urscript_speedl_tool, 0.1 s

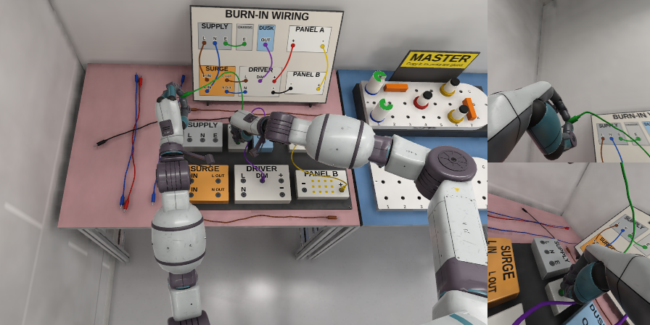R 67 1131 612, -6 100 5, -68 -8 73, 0, tips 19 51 153, 33 58 154, 9 61 154. L -116 898 617, 13 42 90, 40 81 -43, 0, tips 26 -44 133, 27 -69 135, 9 -55 78. Base. Camera 1201, 7 91 41, 100 -7 0

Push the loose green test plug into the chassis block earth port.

speedl(in_tool([0.003, 0.004, -0.007, 0.00, 0.00, 0.00]), a=5) # right
rq_move(255) # right
set_thumb([-0.003, -0.045, 0.003]) # right
set_index([0.012, 0.086, 0.022]) # right
set_middle([0.002, 0.048, 0.010]) # right
speedl(in_tool([0.000, 0.000, 0.000, 0.00, 0.00, 0.00]), a=5) # left
rq_move(255) # left
set_thumb([0.000, 0.000, 0.000]) # left
set_index([0.000, 0.000, 0.000]) # left
set_middle([0.000, 0.000, 0.000]) # left
set_base([0.000, 0.000, 0.00])
